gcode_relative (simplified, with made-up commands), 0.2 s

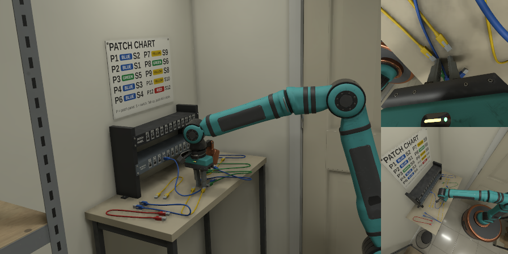R 706 208 17, 0 -8 -100, 100 -2 0, 18. Camera -175 1374 599, 60 -76 -23, -79 -61 -6

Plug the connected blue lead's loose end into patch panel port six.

G91 G1 X-0.1 Y0.0 Z0.5 A0.0 B0.0 C0.0 S0.0
